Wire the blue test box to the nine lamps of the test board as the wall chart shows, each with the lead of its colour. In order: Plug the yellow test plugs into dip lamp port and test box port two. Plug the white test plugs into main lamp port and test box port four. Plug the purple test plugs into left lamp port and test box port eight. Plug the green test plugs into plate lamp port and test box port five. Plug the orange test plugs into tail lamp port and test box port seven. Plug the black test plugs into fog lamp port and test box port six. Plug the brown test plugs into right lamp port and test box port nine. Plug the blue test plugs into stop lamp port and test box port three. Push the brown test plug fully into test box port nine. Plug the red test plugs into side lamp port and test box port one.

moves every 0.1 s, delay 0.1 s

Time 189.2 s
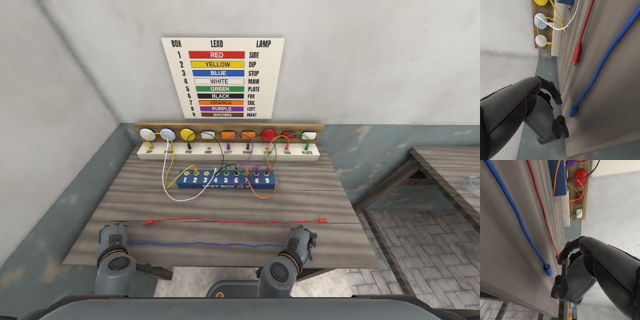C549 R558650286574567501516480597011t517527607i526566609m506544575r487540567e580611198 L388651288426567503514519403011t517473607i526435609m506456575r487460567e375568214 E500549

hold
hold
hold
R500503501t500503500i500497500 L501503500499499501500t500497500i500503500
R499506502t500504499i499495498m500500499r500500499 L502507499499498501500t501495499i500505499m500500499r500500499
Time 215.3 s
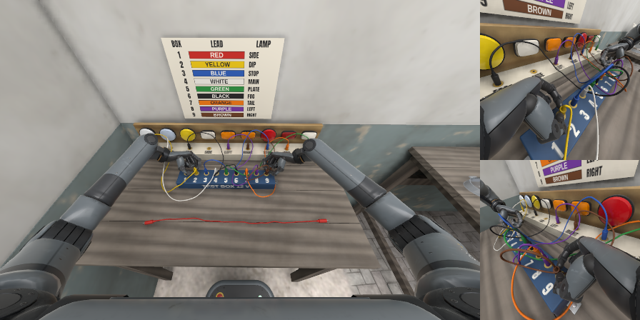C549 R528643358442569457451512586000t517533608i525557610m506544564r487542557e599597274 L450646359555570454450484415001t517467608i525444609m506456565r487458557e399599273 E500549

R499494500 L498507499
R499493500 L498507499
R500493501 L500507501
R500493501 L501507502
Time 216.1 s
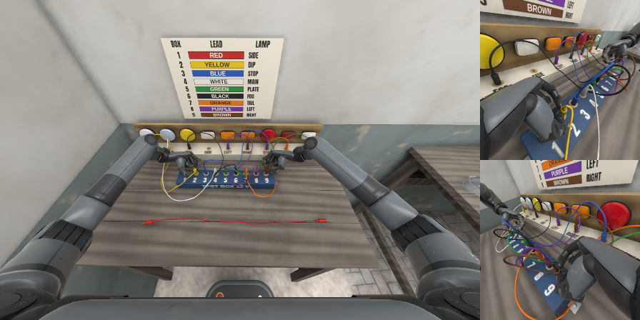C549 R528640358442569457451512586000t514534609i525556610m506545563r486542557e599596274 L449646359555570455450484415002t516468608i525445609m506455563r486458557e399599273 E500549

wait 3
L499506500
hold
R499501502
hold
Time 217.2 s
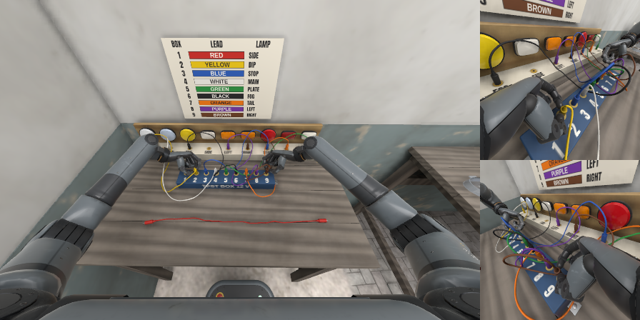C549 R528640359442569457451513586000t514534609i525556610m506545563r487542557e599596275 L450646360555570455450484415002t516468608i525445609m506455563r486458557e399599274 E500549

R495500507493500500500 Li500499500
R494500506497500500500 L500499500t500502500i500498500
R494500505 L499493501t500503500i500497500
R495500505 L496486502t500504500i500496500
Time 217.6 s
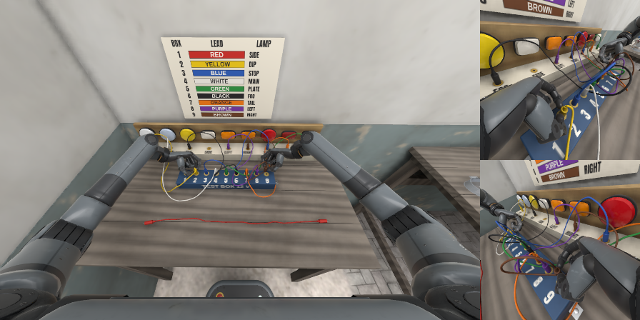C549 R526640360442565451451521585000t514534609i525556610m506545563r487542557e596595279 L450646359555570454450484415003t516469608i525444609m506455563r486458557e399599272 E500549

R497500504 L490478507t501505499i501492500m500501505r500501504
L485471510501499502500t501502499m500502507r500501505
R502500497 L480464502502496510500m500501508r500500506
R506499493 L479459488504493517500m500500506r500501506
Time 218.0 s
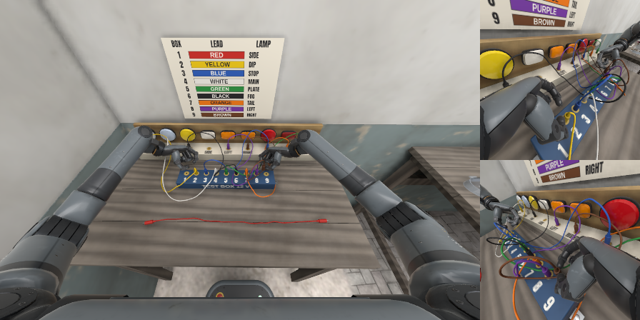C549 R525640362442565451451521585000t514534609i525556610m506545563r487542557e594595281 L446637362554571455451484414011t517473608i525437609m506456568r487459560e397595274 E500549

R508498491 L481459478505491521500m500499504
R507498492e509496495 L485463474505491522500r500501503
R505500494e507497497 L486471473505491522500m500500502
L487481473504491522500r500500501
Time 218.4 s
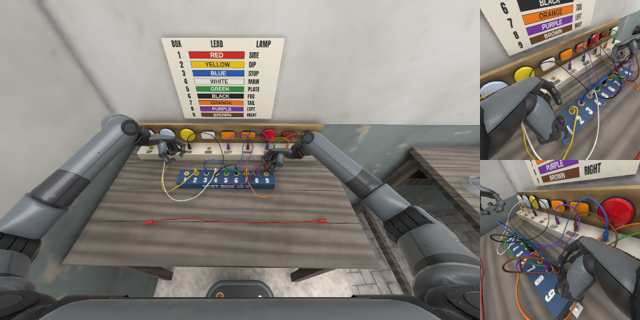C549 R527640359442565451451521585000t514534609i525556610m506545563r486542557e598594279 L436620356536588467468478408011t517473607i526435609m506456574r487460565e383585264 E500549

R501501500 L488489473504491521500
L488495472505491521500
R500501499 L488501471505491522500
R500502499 L489506471505491522500
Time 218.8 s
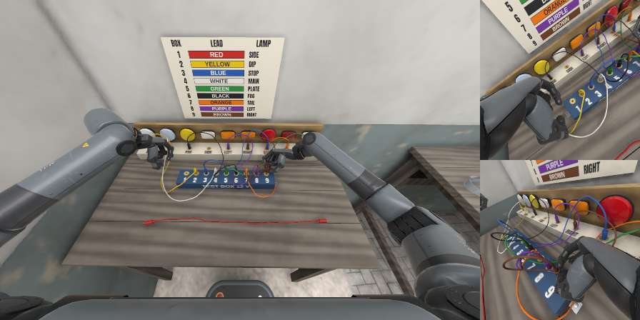C549 R528640359442565451451521585000t514534609i525556610m506545563r487542557e599594277 L429614343509597478490479403011t517473607i526435609m506456575r487460566e376575252 E500549

R500504500t507523484i498478483r500501499 L489510472505491522500
R500505501 L489514472504490522500
R500505501 L488517473504490522500
R500505500 L488519473505491522500
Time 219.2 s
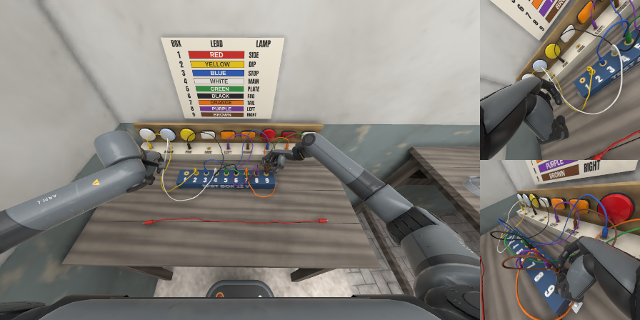C549 R528641359442565451451521585000t514534609i525556610m506545563r486543556e598594278 L423618331479597485510487401011t517473607i526435609m506456575r487460566e373570247 E500549

L488522473505491523500
R500504500 L489525474505490523500
L489529475505490522500
L489533475504491520500
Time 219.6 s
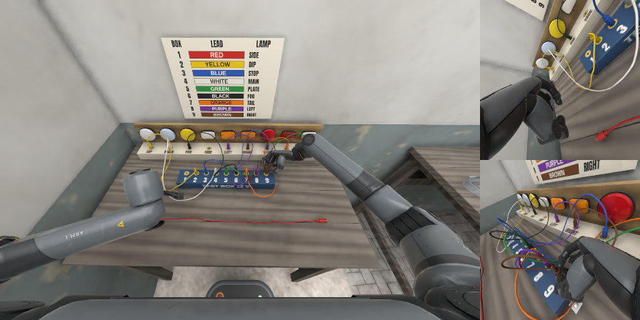C549 R528641359442565451451520585000t515533609i525556610m506545563r486543556e598595278 L417627319450585488526502404011t517473607i526435609m506456575r487460566e375576248 E500549

L490537478503492517500
L492538483502494514500
L495533489501496510500
L498528494501498505500e508513501
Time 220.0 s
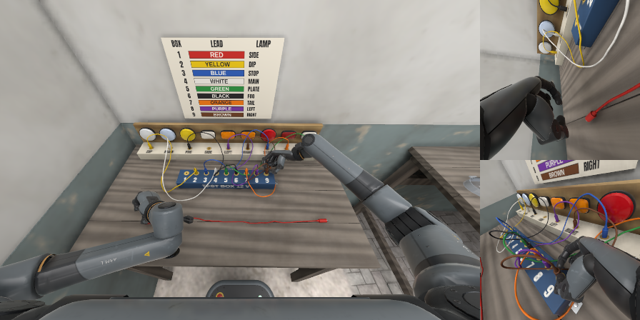C549 R528641359442565451451521585000t515533609i525555610m506545563r486543556e598595278 L412641309430570486535516408011t517473607i526435609m506456575r487460566e380588247 E500549

L499521497500499502500e505507502
L499513500
Rt506525483i498479484 L500506501
L500502500
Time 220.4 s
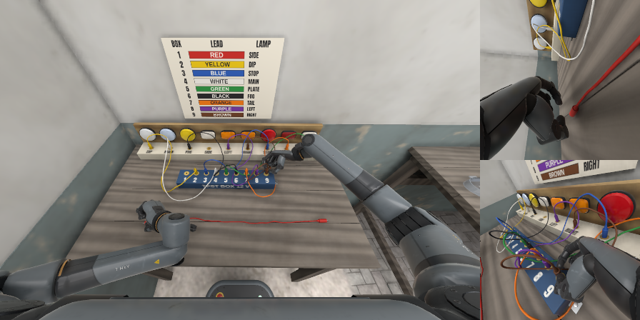C549 R528642359442565451451521585000t515533609i525555610m506545563r486543556e598595278 L412651307427567485536519409011t517473607i526435609m506456575r487460566e383592248 E500549

hold
hold
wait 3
L500501502
hold
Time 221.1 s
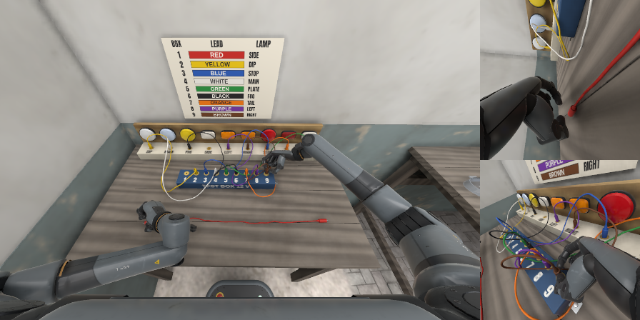C549 R528642359442565451451521585000t515533609i525556610m506545563r486543556e598595278 L412651307427567485536518409011t517473607i526435609m506456575r487460566e383592248 E500549

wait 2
Rt503514493i499489494
Rt500499500i500499500
Ri500501500
Rt500498500i500502500
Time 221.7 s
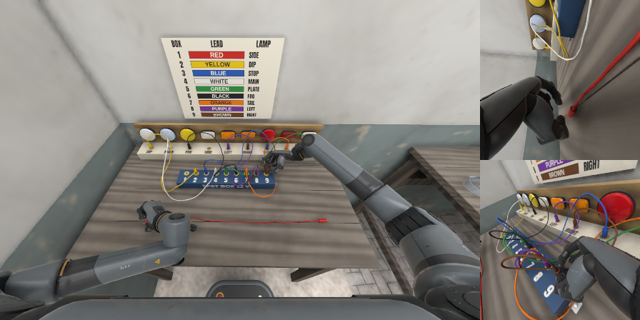C549 R528642359442565451451521585001t515533609i525556610m506545563r486543556e598595278 L412651307427567485536518409011t517473607i526435609m506456575r487460566e383592248 E500549

Rt500497500i500503500
Rt500496500i500504500
Rt501494499i501508499m500499504r500498504
Rt502497499i501506499m500500506r500499505
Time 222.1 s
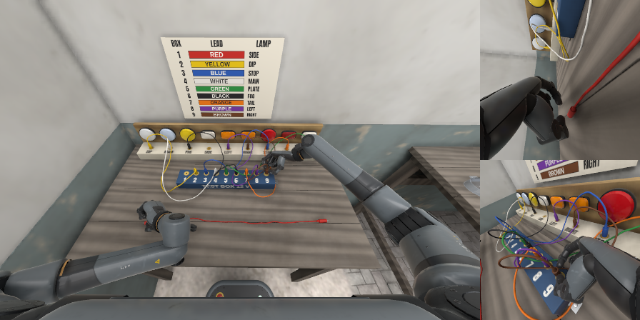C549 R528642359442565451451521585005t515530609i525558610m506545563r486543556e598595278 L412651307427567485536518409011t517473607i526435609m506456575r487460566e383592248 E500549

Rt502499499m500500506r500499505
Rm500500506r500499506
Rt501501499m500500505
Rm500499504r500499504
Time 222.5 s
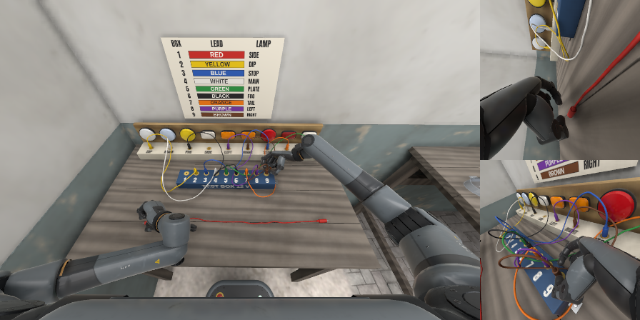C549 R528642359442565451451521585010t517528608i526564609m506544570r487541562e598595278 L412651307427567485536518409011t517473607i526435609m506456575r487460566e383592247 E500549

R499499499503500500500
R498497497508500500500
R499497497509500500500m500500501r500500501
hold
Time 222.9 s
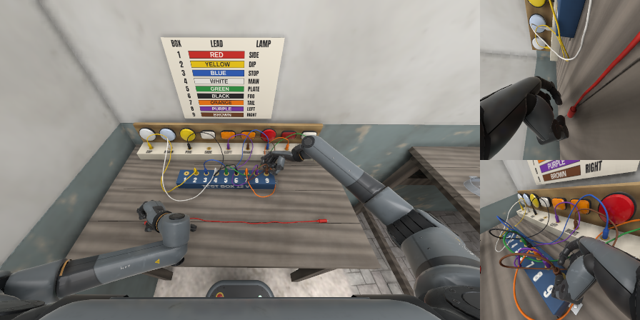C549 R528642358442568455451516586009t517528607i526564609m506543574r487541566e599595276 L412651307427567485536518409011t517473607i526435609m506456575r487460566e383592247 E500549

R500500499
hold
hold
hold
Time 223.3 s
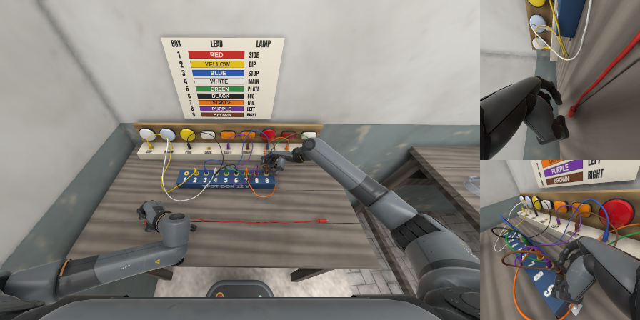C549 R528642358442570457451512586009t517528607i526564609m506544575r487541567e600596274 L412651307427567485536518409011t517473607i526435609m506456575r487460566e383592247 E500549

hold
hold
hold
R501500500
R501500499
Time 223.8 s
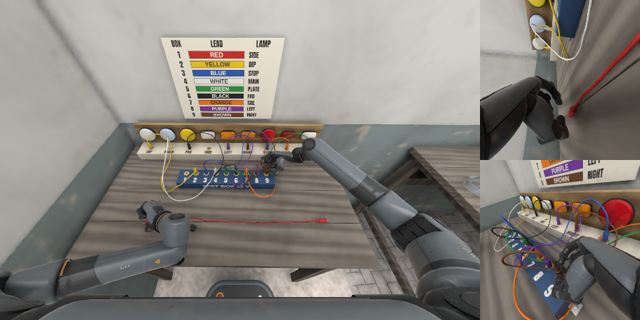C549 R528642358442570457451512586009t517528607i526564609m506544575r487541567e600596274 L412651307427567485536518409011t517473607i526435609m506456575r487460566e383592248 E500549

hold
hold
hold
R499500500500500501500t500504500i499495500
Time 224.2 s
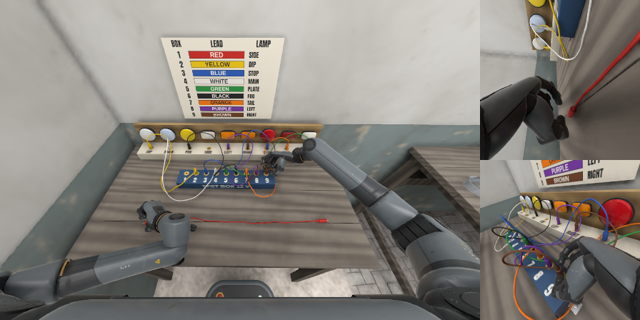C549 R528642358442570457451512586009t517528607i526564609m506544575r487541567e600596274 L412651307427567485536518409011t517473607i526435609m506456575r487460566e383592248 E500549

R499501499
R499501499t500504500i499495500
Ri499495500
Ri499495500
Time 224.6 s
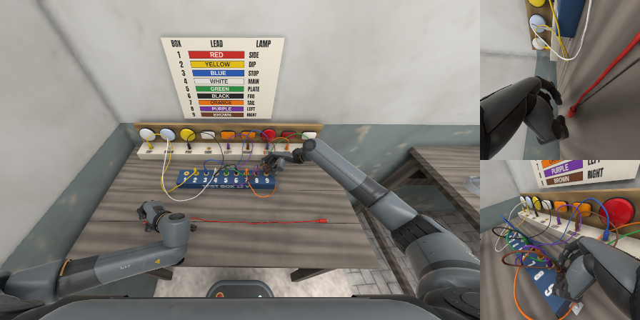C549 R527642357442569457451512586003t517532607i525559609m506544575r487541567e600596274 L412651307427567485536518409011t517473607i526435609m506456575r487460566e383592248 E500549

R500502500t501501499i500497498
R500503500t502510495i500490493m500500497r500500498
R500503500t503518490i499484488r500500497
Rt503520489i499483487m500500497
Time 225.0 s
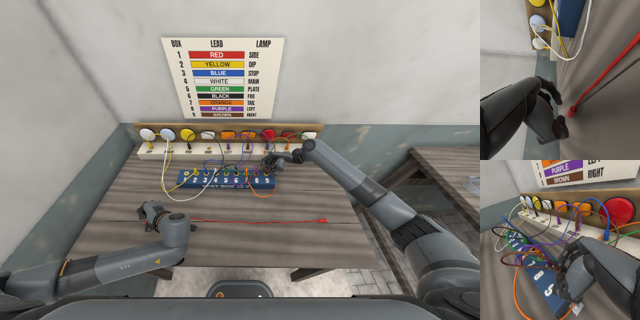C549 R527642358442569457451512586001t518532607i525557608m506544573r487541566e600596274 L412651307427567485536518409011t517473607i526435609m506456575r487460566e383592248 E500549

Rt503522489i498480487m500500497r500500497
Rm500500497r500500497
Rm500500497
R500503500i499480485m500500497r500500497
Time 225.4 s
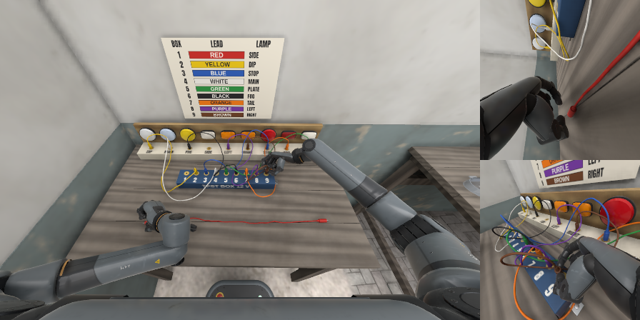C549 R527642358442569457451512586001t517533607i525556609m506544570r487541562e600596274 L412651307427567485536518409011t517473607i526435609m506456575r487460566e383592248 E500549

hold
Rm500500497r500501497
R501504501498500501500
R501504502496500502500m500500497r500501498
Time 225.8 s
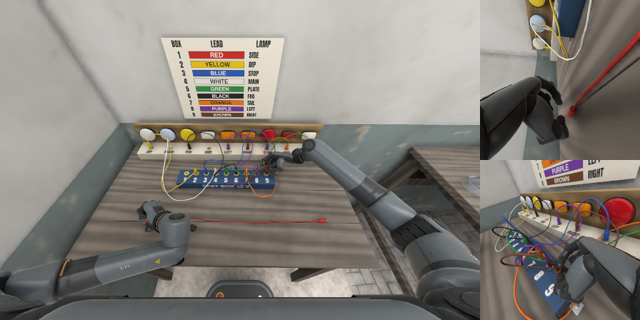C549 R527642358441569457451512586001t516533607i525556610m506544566r487541559e600596274 L412651307427567485536518409011t517473607i526435609m506456575r487460566e383592248 E500549

R501505502495500503500
R501505502495499503500 L500500501
R501506502m500501499r500501499
R501508502499500500500
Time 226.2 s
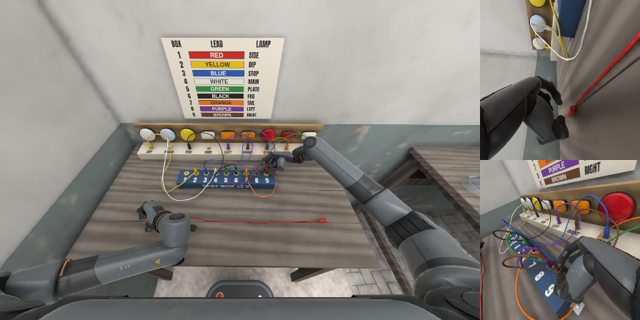C549 R528642358439564453450515585001t516533607i525556610m506544564r487542557e598596276 L412651307427567485536519409011t517473607i526435609m506456575r487460566e383592248 E500549

R500509500
R500510500t505523488i498479485
R501511500
R501512500
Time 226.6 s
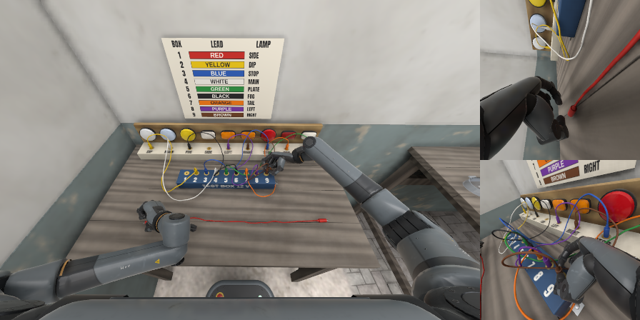C549 R528644359439564453450515585001t516533607i525556609m506545563r486543557e597597277 L412651307427567485536519409011t517473607i526435609m506456575r487460566e383592248 E500549

hold
R501509500
R501508500
R501506500
